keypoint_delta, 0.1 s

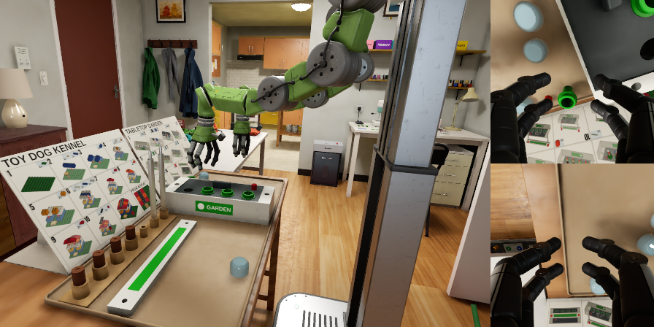R -6 326 1244, 0 100 0, -25 0 -97, 24, tips 18 -20 146, 18 20 147, -18 20 147, -18 -20 146. L -149 318 1037, -7 100 5, -59 0 -81, 50, tips 19 33 147, 18 -34 147, -18 -33 147, -18 33 147. Base. Camera 453, 1 29 96, 100 -3 0

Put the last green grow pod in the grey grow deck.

R501500500500500504498500495t500501500i500500500m500500500r500500500 L500520530478497523488496515t500500500i500500500m500500500 B500500500
